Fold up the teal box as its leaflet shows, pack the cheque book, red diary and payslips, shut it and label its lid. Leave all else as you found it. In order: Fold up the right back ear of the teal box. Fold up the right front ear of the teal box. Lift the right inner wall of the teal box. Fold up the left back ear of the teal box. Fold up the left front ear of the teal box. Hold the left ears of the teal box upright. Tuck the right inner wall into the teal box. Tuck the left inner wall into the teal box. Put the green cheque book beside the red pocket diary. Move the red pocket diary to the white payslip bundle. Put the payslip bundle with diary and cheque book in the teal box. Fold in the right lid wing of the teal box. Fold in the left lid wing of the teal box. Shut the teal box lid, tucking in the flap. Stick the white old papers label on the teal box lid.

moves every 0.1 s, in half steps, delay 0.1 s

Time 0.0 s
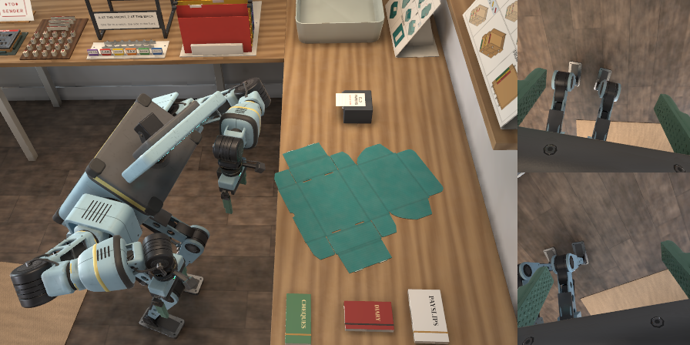C548 R420822429500600500467500406110e344777417 L459822512499600500467500406110e475784586

hold
R500496500 L500496500
R500486500e497486501 L500486500e505506494
R499474502e496472503 L497474501e506504492
R499464502e495460504 L497464501e504492493
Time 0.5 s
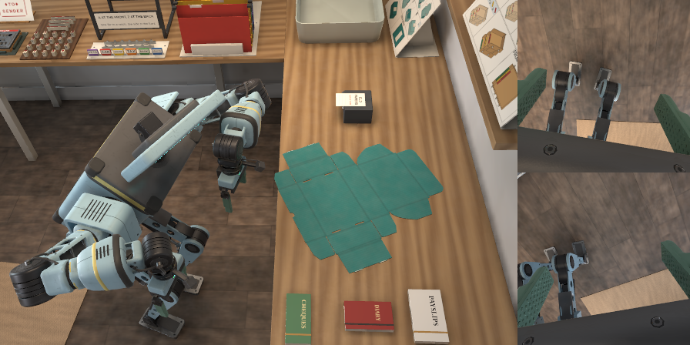C548 R420820429501600500467500406110e344776417 L459820512499600500467500406110e475784585

R498456499500500500500e496454507 L500456500e500484491
R498446499e495450509 L500448500e496476491
R500452500e497454505 L500452500e497474494
R500460500e498456504 L500458500499500497500e497472496
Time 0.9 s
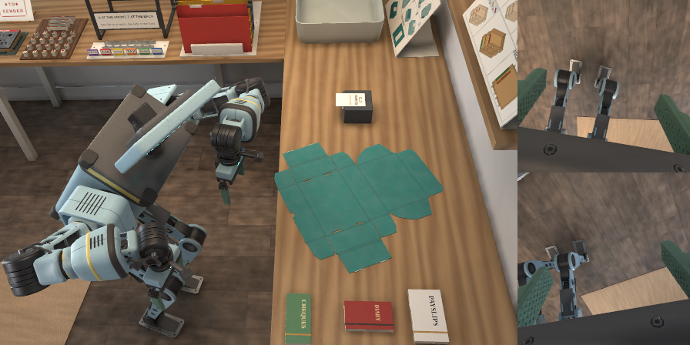C548 R419810430501600500467500406110e343767419 L458809512499600500467500406110e475781584

R501462498e498456504 L502462501e496470498
R500460500e497456505 L500460500e496470498
R502458501e497456505 L500458500e496470495
R500460500e498458504 L500460500e495470497
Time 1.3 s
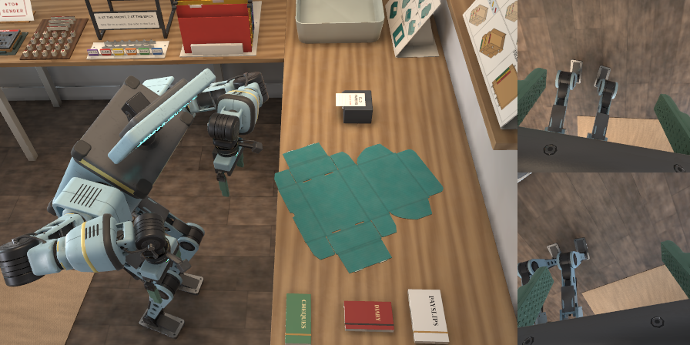C548 R419801430501600500467500406110e343757420 L458800512500600500467500406110e474774583

R500460500e498458504 L500460500e495468497
R500458500498500499500e498458504 L500460500e495466497
R500458500e498458504 L500458500e495466497
R500458500e498458504 L500460500e495466497
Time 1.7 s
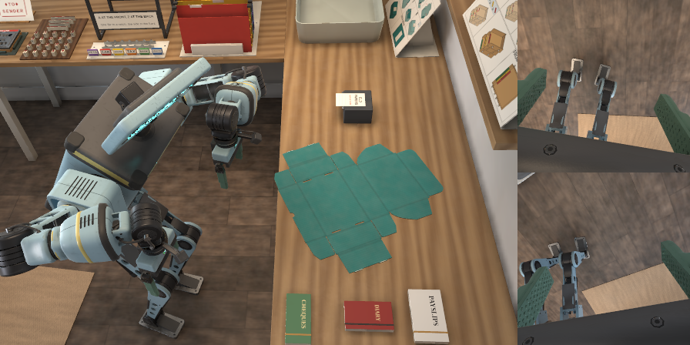C548 R419792430501600499467500406110e343748420 L458791512500600500466500406110e473767582

R500462500e498458504 L500462500e495468497
R500462500e498456504 L500460500e495466497
R500458500e498454504 L500458500e495464497
R500456500e500452504 L500458500e494464499
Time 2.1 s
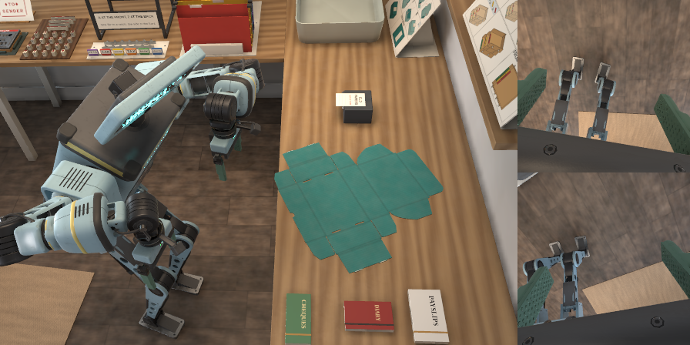C548 R419783430501600499467500406110e343738421 L458782512500600500466500406110e472760582

R503464499e501454503 L502464501e494468499
R503476499502500501500e502458501 L503476499501498503500e496476500
Re503474499 Le498490499
hold
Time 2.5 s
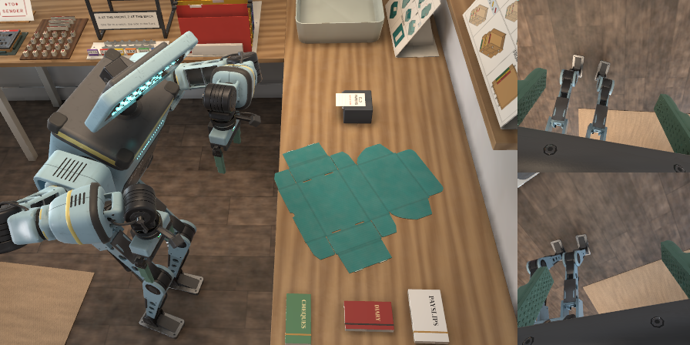C548 R420776430501600500467500406110e343728422 L459776512499600500467500406110e471753582

L500502500
hold
R500496500
hold
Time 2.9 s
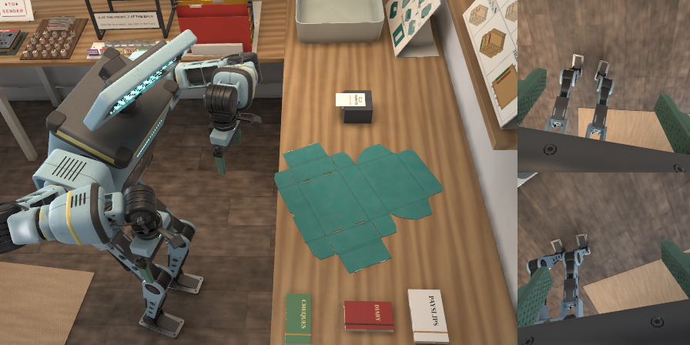C548 R420777429501600500467500406110e343728422 L459776512499600500467500406110e471753582

hold
R497500496500502500500
R491504486501504498500
R485508476501506498500
R481514467500508496500
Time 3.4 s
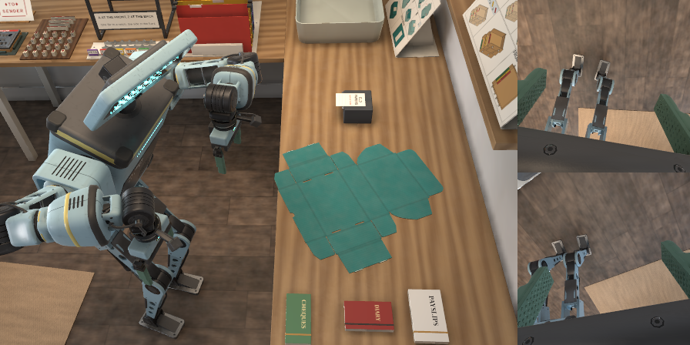C548 R419777428502600500465501406110e342729421 L459776512499600500467500406110e471753582

R477520461500510496500
R472528458503510495500
R471536456503510495500e463552481
R475546458504510493500e465558480
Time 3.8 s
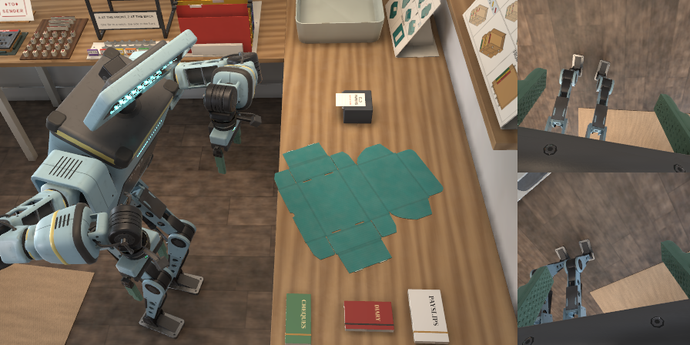C548 R413782419505600502458504409110e335737417 L459776512499600500467500406110e471753582

R479554462505510494500e469570477
R484562469507508495500e474582475
R491572477507506495500e485590476
R506576489505502494500e499596477
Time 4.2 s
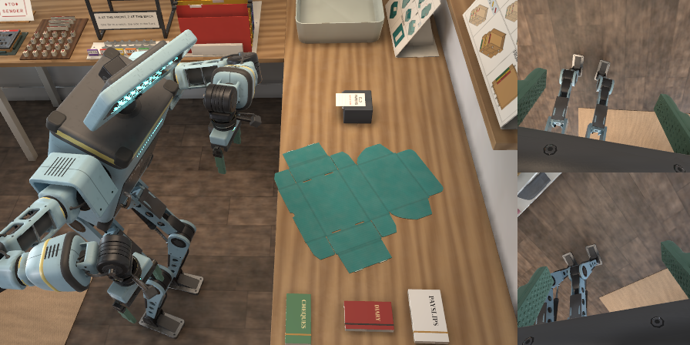C548 R409795411510599506452510413110e329752412 L459776512499600500467500406110e471753582

R519578503505498496500e511594479
R532576517505494496500e525594479
R543572529505490496500e541594483
R557566541501486494500e556592488
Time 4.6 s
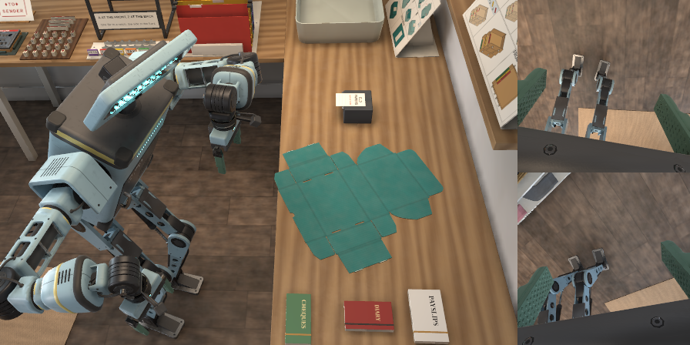C548 R414812413514599510455515412110e331773408 L459776512499600500467500406110e471753582

R567554553499482493500e567578492
R571546562497480494500e576566497
R575534568493478492500e580556501
R574520570492478489500e580542506
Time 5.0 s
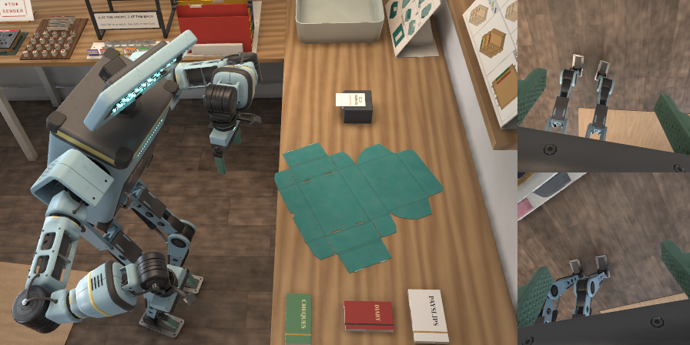C548 R429823424517598511468516407110e345790406 L459776512499600500467500406110e471754581

R570514573489476490500e581532509
R567506571489478490500e582522511
R561498568489480490500e577514513
R551494563489480492500e568506513
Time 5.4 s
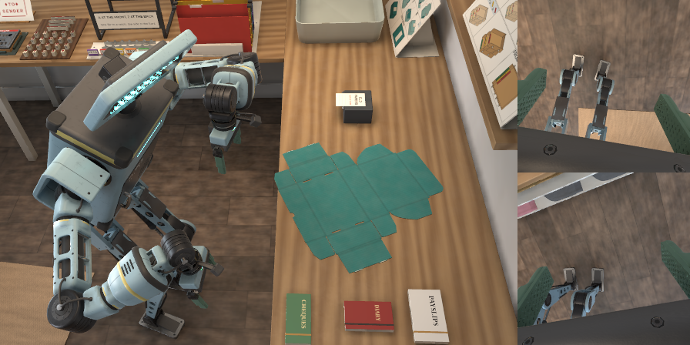C548 R444825440522597507485510402110e363798408 L459776512499600500467500406110e471753582

R543492556489482492500e559500513
R535492545489486492500e548498512
R526492536492490494500e537498510
R518494525494492495500e525498508
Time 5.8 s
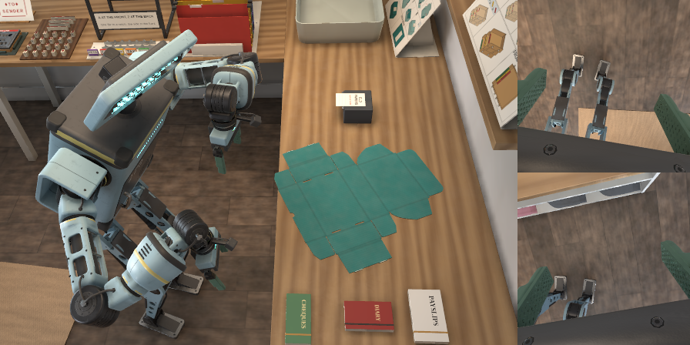C548 R453824451527596501498502400110e376798410 L459776512499600500467500406110e471753582

R510496514
hold
R500500500
hold
hold
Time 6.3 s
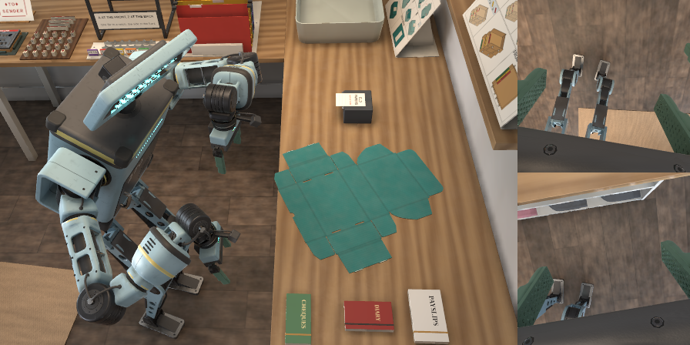C548 R455823454529596500500500400110e380798412 L459776512499600500467500406110e471753582

hold
L498500499499500502500
L496502495498498504500
L492502494495496506500
L487502491493494510500
L483502489492492511500e503502508
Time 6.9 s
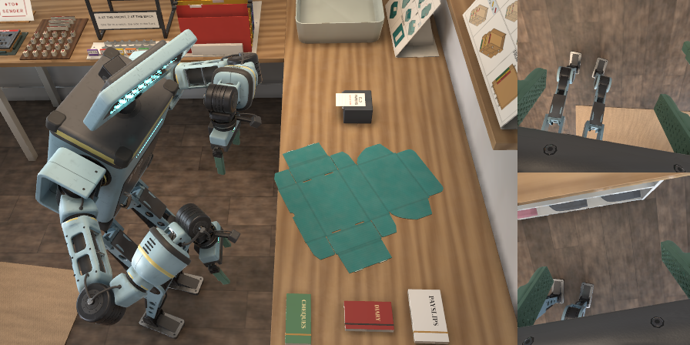C548 R455823453529596500500500400110e380798412 L458776511497600498469497405110e471754582

L478502486490490515500e502496513
L473502483488488519500e504502513
L470498480486484522500e505506512
L466498478486482527500e506510510
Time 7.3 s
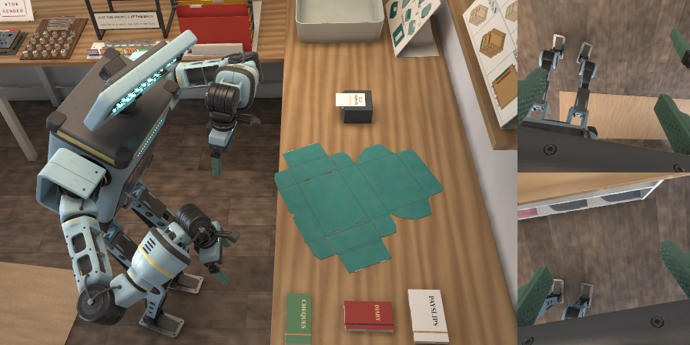C548 R455823453529596500500500400110e380798412 L453777508486599490477487404110e472754584

L462492478485480528500e506506514
L460490477485478533500e507510517
L457482475487476538500e508512515
L457476475489472544500e509514518
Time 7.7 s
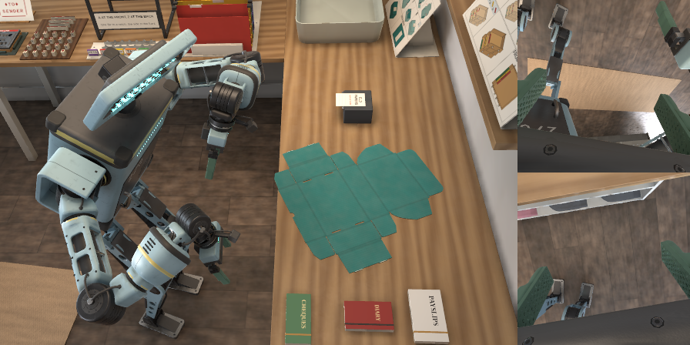C548 R455823453529596500500500400110e380798412 L445775503468592477496474403110e473756586

L457468475488470548500e509510523
L457462475491468552500e508510524
L458452476493466557500e508510524
L465446477495466561500e508514524
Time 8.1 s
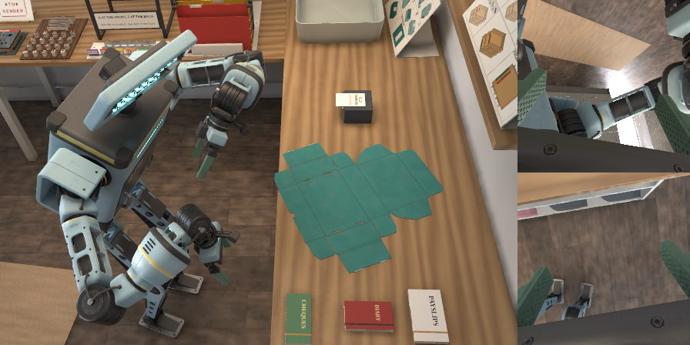C548 R455823453529596500500500400110e380798412 L436769498446575461527471408110e475758590

L474440477498464564500e508520527
L483430477500464570500e507514526
L495428479503464576500e507514531
L506424480508464581500e506514528
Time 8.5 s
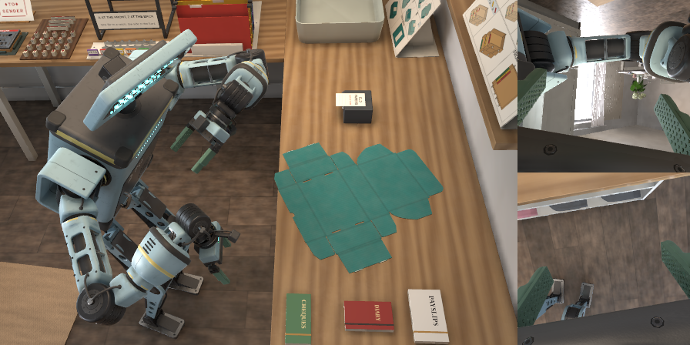C548 R455823454529596500500500400110e380798412 L430755493430544443560492420110e476761596

L520426483510466584500e507522526
L535426485511466587500e506522528
L552430487514466591500e505520530
L566436490514468593500e503514533
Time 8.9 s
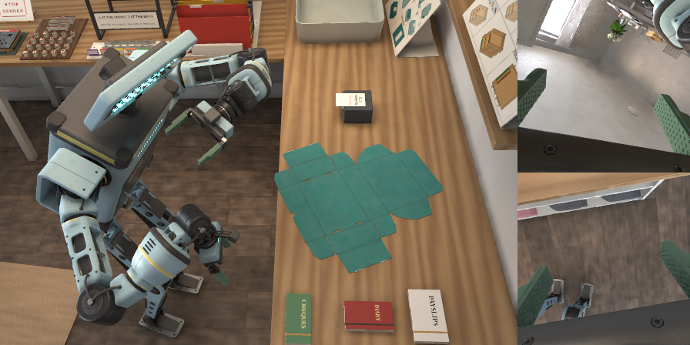C548 R455823453529596500500500400110e380798412 L434740489433505426569540440110e477764602

L580452490517470597500
L591464494517472597500
L602482499516472599500
L611498504515472600500
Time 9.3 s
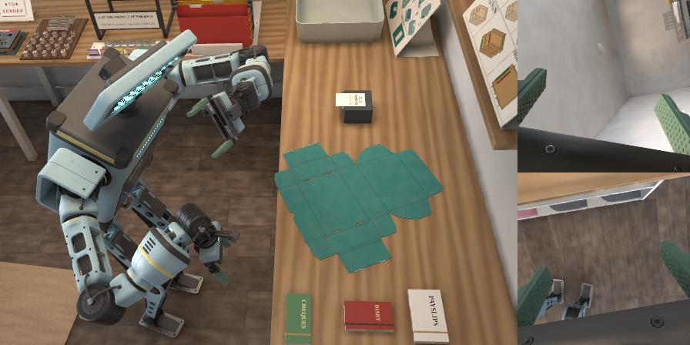C548 R455823454529596500500500400110e380798412 L451728487459477412534586462110e478767609

L614516510514472602500
L614536514513470600500
L611554522513470600500
L604570530513468597500e497512532
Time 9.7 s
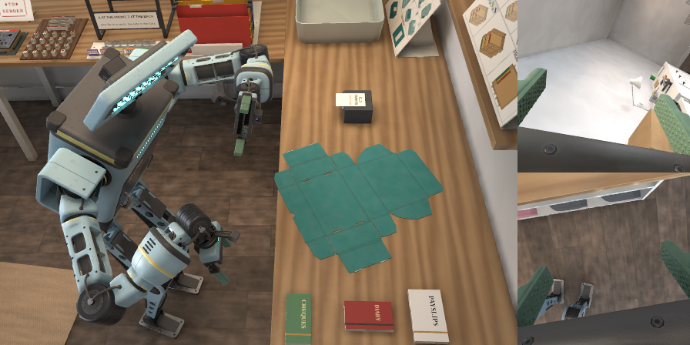C548 R455823454529596500500500400110e380798412 L475732488500472404470592473110e478771615

L596584537512466594500e496510529
L586596543511466591500e495508531
L573606550510464589500e495510531
L558612557510462584500e495512527
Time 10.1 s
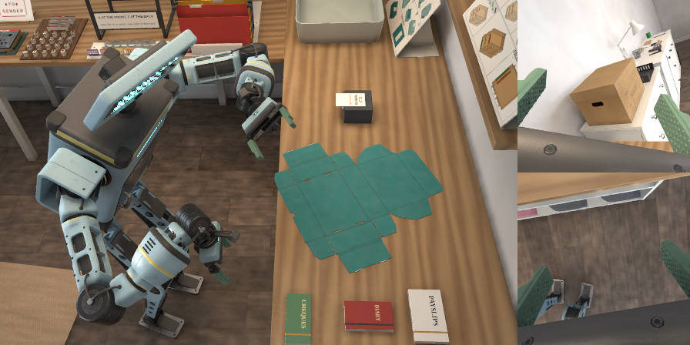C548 R455823454529596500500500400110e380798412 L496750496537495407423554467110e477774622

L543616565513460579500e494510529
L531616570513458574500e494508524
L517614575513458570500e493508526
L506610580516458565500
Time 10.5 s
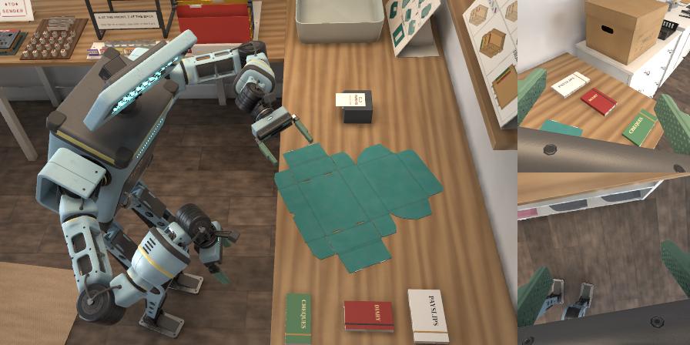C548 R455823454529596500500500400110e380798412 L506774510555531422417508445110e476776628

L494598580517458558500
L485594580517458554500
L479584579517460549500
L474574581520462544500
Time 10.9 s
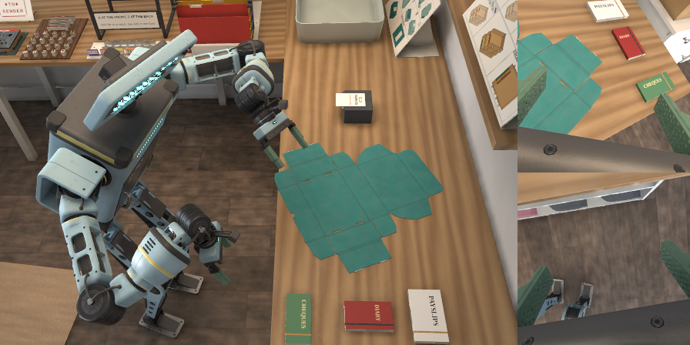C548 R455823454529596500500500400110e380798412 L505797527555564446441484421110e474779633

L468566578520466540500
L467556573518468534500
L468546567518470530500
L468538562518472525500
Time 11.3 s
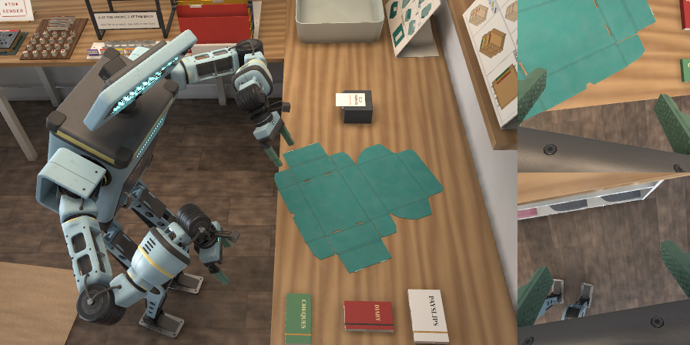C548 R455823454529596500500500400110e380798412 L498811544544585470470482406110e473781637

L469532559518476521500
L473526551516478517500
L475520543514482516500
L479516536513486514500
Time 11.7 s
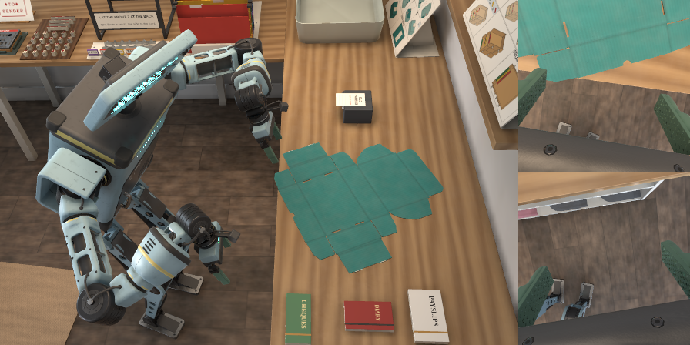C548 R455823453529596500500500400110e380798412 L492818557533594489490492401110e472781640

L482512529511488510500
L486508522508492506500
L493504514504494505500
L496502507
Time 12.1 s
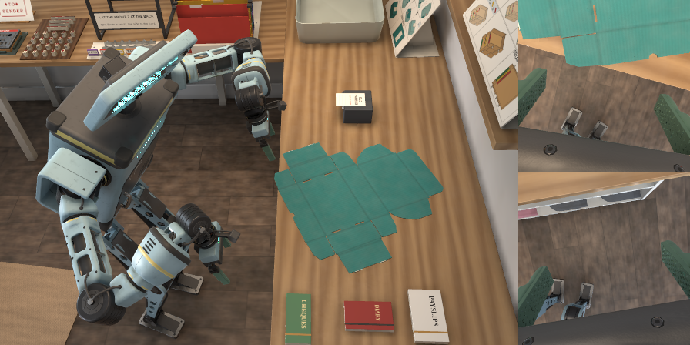C548 R455823453529596500500500400110e380798412 L488820564527596499499499400110e471782641

hold
hold
hold
B502500503
B509499515
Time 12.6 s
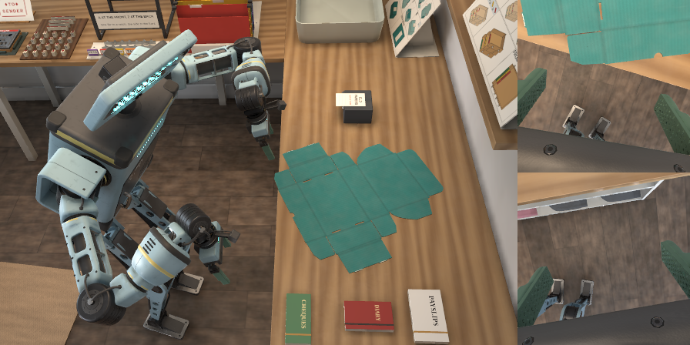C548 R455823453529596500500500400110e380798412 L487821565526597500501500400110e471782641

B520498532
B530498548
B538498559
B542498565
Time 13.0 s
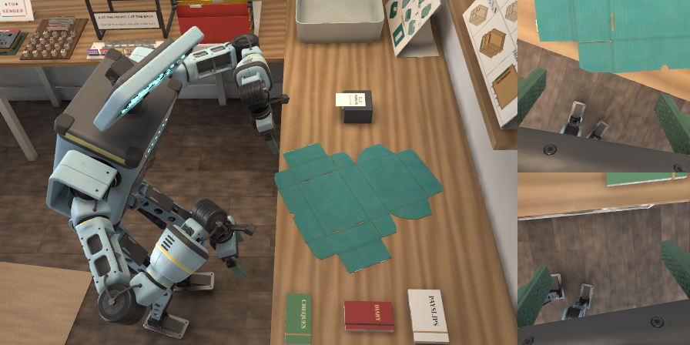C548 R469823459529596503509500400110e399798411 L492820572526597502509500400110e470782647

B542498567
B539498562
B533498553
B525498539
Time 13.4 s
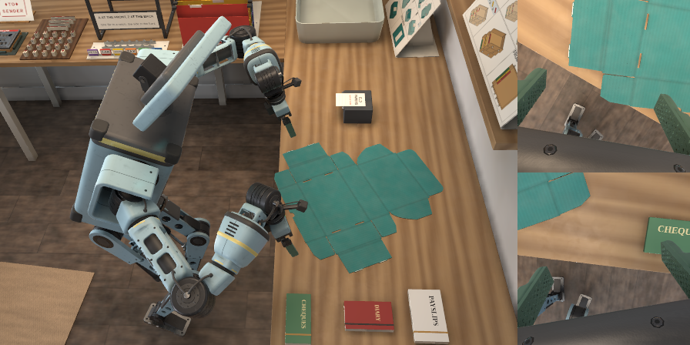C548 R503823476528596508528500404110e442798415 L503821592525597507528500404110e466782661

B514499523
hold
hold
hold
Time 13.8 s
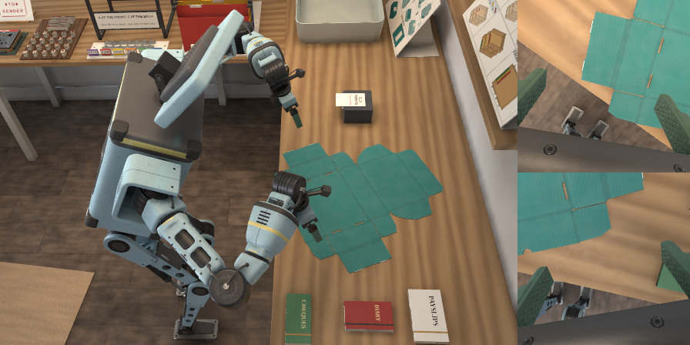C548 R515823485527596510535500406110e460798419 L507821600524597509536500407110e464782666

hold
hold
hold
hold
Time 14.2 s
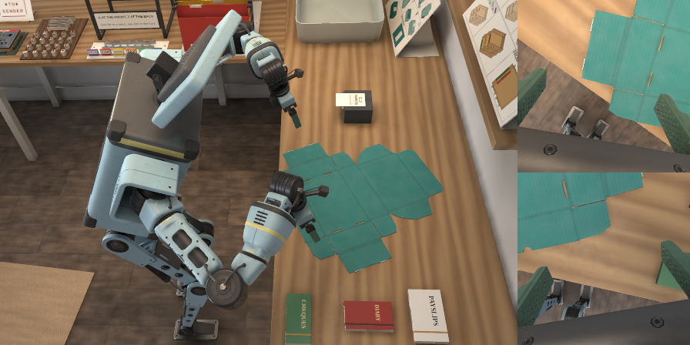C548 R514823484527596510535500406110e459798419 L506821600524597509536500407110e464782666

R538520509502500496460 L530534507502500496460
R580542519502500492460 L562568512503500495460
R598554524502500492460 L576586515503502495460
R598552524503500490460 L575582517504502493460
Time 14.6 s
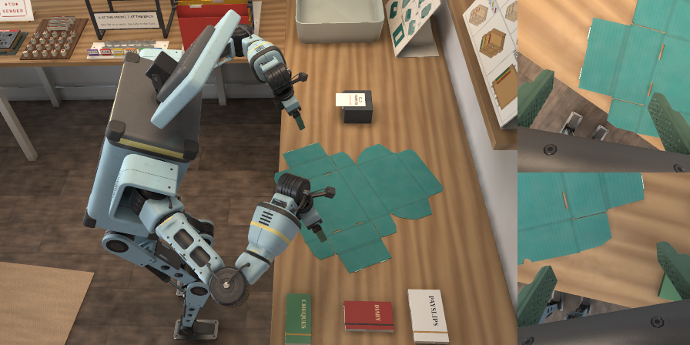C548 R522827486530595511535500406095e462801423 L512828601526596510536500407089e464785665

R594552524505500491460 L573582516502502492460
R594550522504500488460 L571582515502502492460e510530480
R596550523504502488460 L573582516504502493460e515526476
R598550524503502490463 L571582515504502493469
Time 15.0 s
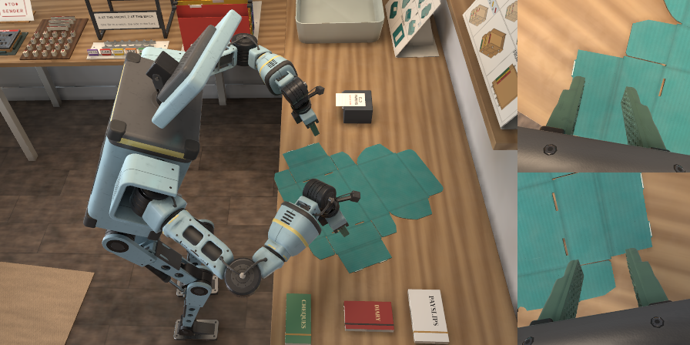C548 R543838491535593513535500406037e468806433 L528845604530595511535500406032e466793661

R598550524503500490500 L560582511502502492500
R596548523504500488500e534504565 L543578504
R594550522504500488500 L522574498
R594550522504500488500 L507564495501500498500
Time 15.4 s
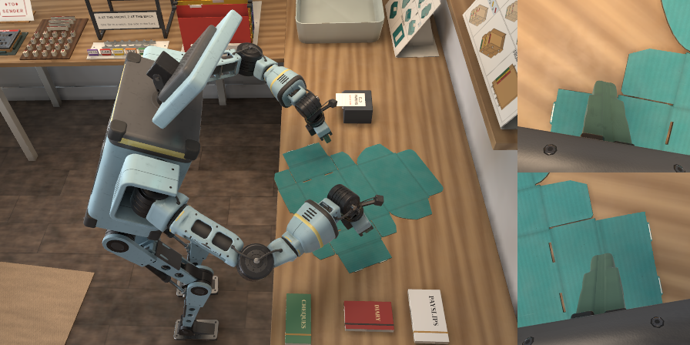C548 R563850496541590515534500406000e476809446 L541863606534593512534500406000e469800655

R579556521503500490500 L500540496
R561558518
R530562511500502496500
R505560507 L500500500
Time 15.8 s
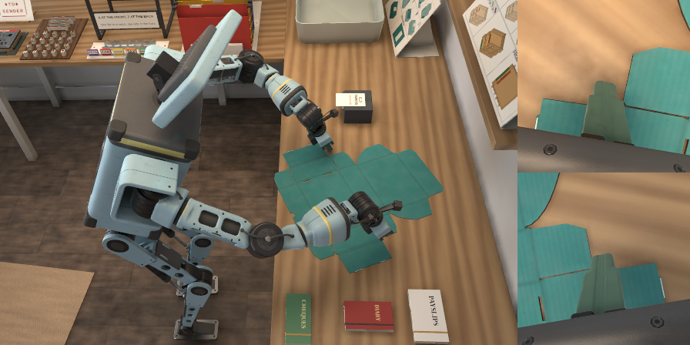C548 R580862500546587517535501406000e482809464 L542872605535593513534500406000e469804653

R496550503 L500510500
R499532502 L498518499
R502514501 L500514500
hold
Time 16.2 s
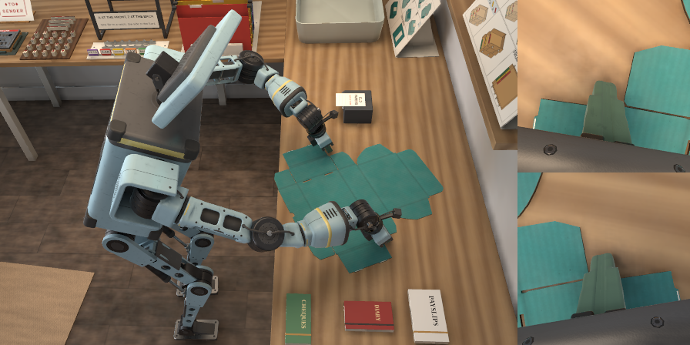C548 R581872501547587517534500406000e482812470 L541873605535593513534500406000e469805652

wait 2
R500502500
R500504500
R500508500 L499508502
hold
R500510500
hold
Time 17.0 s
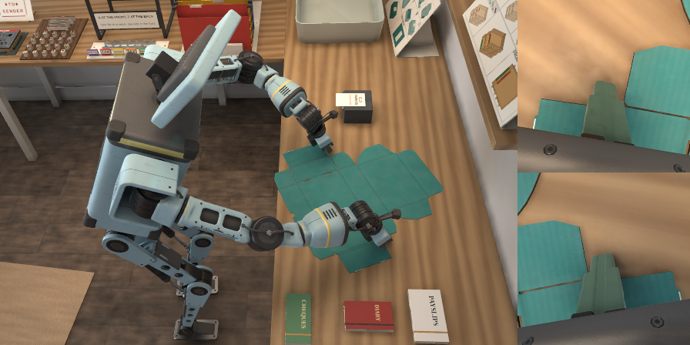C548 R581872501547586517534500406000e482812470 L541873605536593513534500406000e469805652

R498508499 L498510499
R492508498 L494510495500502500500
R485508499 L490510493500506500500
R480510499499502502500 L485510494499508502500
R471510499501504503500 L473510500498514504500
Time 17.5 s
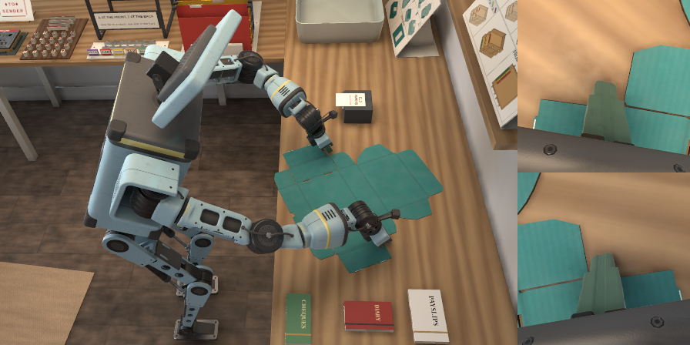C548 R580872501548586517534500406000e481813467 L541873605537592513532500405000e469805653

R460510499500506504500 L461510506500524504500
R445510498499510506500 L451510515501532503500
R430510500498512508500 L448510518501534503500
R420510499500514509500 L447510520502532505500
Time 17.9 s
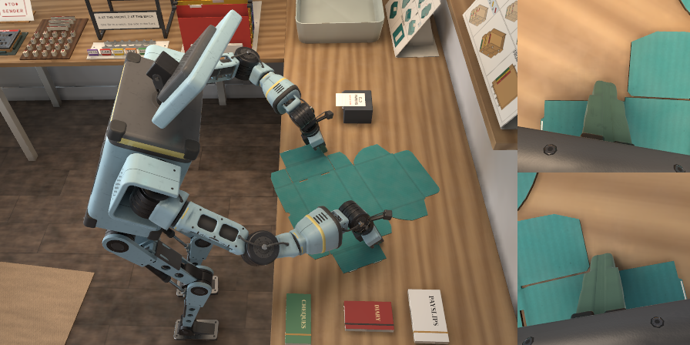C548 R573872501548586515529500404000e477817460 L536873605539592506516499401000e464804659

R417512499500516509500 L450510519502532505500
R414512500498516508500 L459510517502524505500
R416510501498514508500 L475510509502512505500
R416510501499514511500
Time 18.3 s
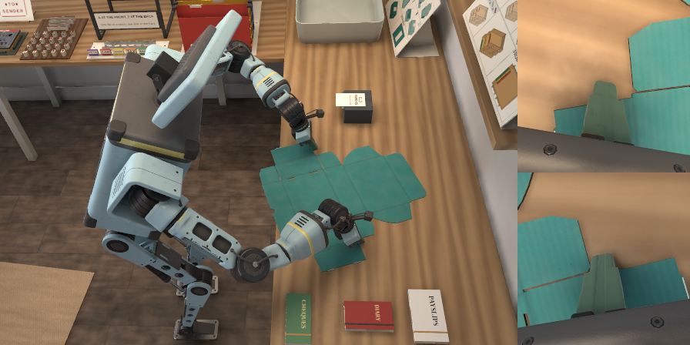C548 R557872500547588509518500402000e470822449 L528873609539592497494499400000e457803667

R414508500499516511500 L491512504
R414508500500516509500
R416508501500516509500
R419506500499514511500
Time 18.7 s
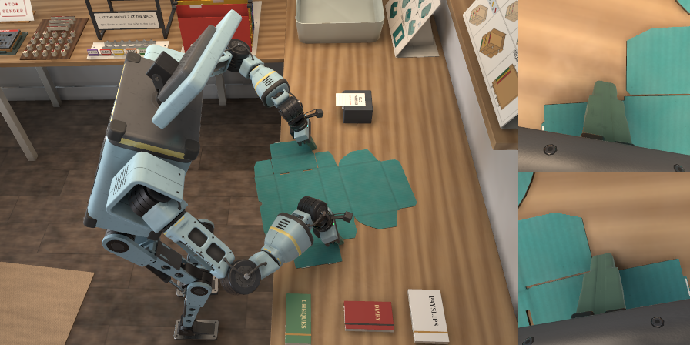C548 R540872500544590503507500400000e463826443 L527873609539592497493499400000e457802668

R423506500499514511500
R432506501500514509500
R444504500500510509500 L491510504
R460504499501506507500
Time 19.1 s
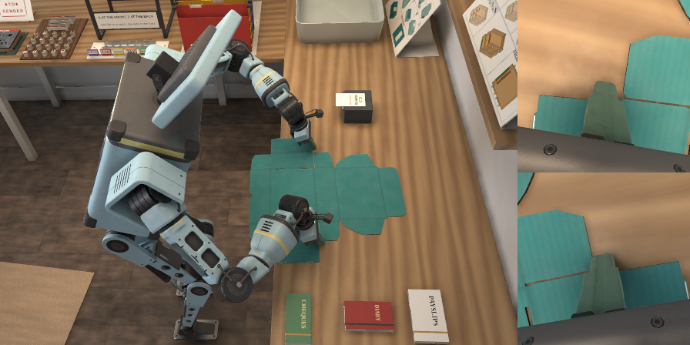C548 R525873501540591499496500400000e457829440 L527873609539592497493499400000e457802668

R479504501500504504500
L492510503
hold
R497504501
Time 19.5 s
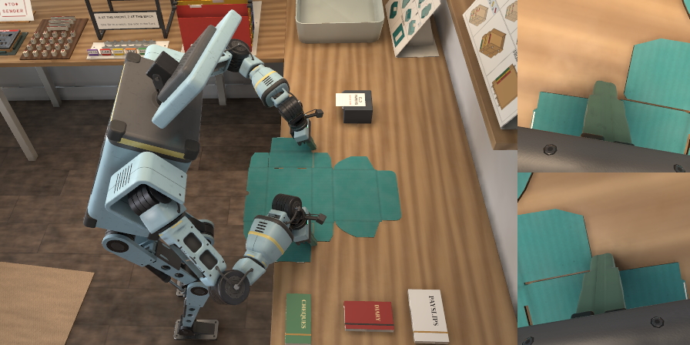C548 R520873500538592497493500400000e456830439 L527873609539592497493500400000e457802668

R502484501501502503500 L496490500500498504500
R510446498504504505500 L500454496499494506500
R515432497510512507500 L500434482496488507540
R510458494513520514500 L485456468494478512540
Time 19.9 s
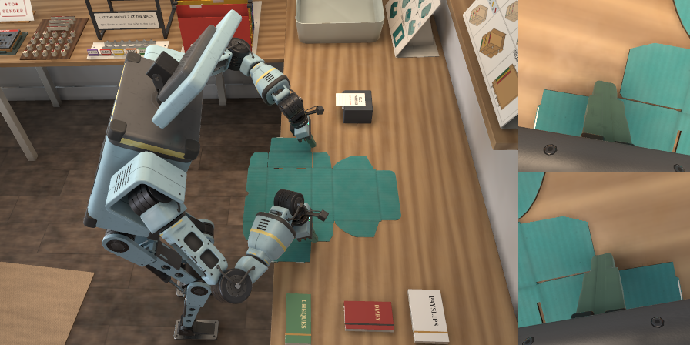C548 R522865500537593499491502400000e457829439 L527867608536593497496499400000e457801668

R503486495518526518500 L473486457491472518540
R502496496520528517500 L469496455488470519540
R502500496520528517500e500502500 L468500454488468519540e522506475
R500500496519528516500 L468502454491468518540
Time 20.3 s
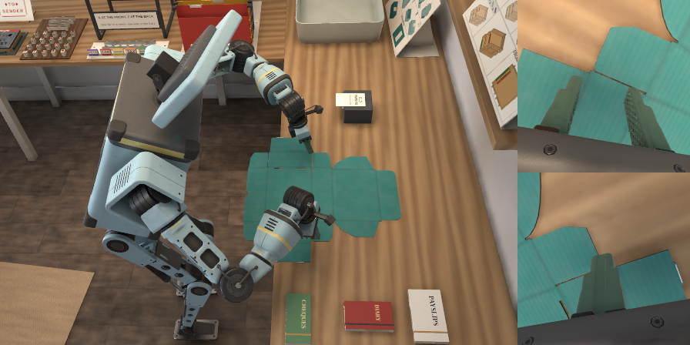C548 R522862499525597506471513405000e459828440 L521863599525597497517493402052e461801664

R500498496519528516500 L469502455491470518540
R502500496520526517500 L468502454488470519536
R502500496520526517500 L468500454488470519500
R502500496519528516500 L468500454488470519500
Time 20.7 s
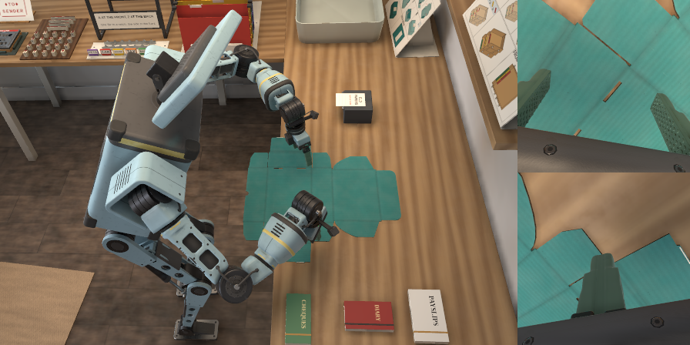C548 R523862498515598516451521416000e459829441 L514863590513599494540490409109e465803659

R502500496519528516500 L468500454489470517500
R502498496520528517500 L469500455491470518500
R502498496520526517500 L470500453490470520500e511510479
R502500496519526516500 L469500452488470519500
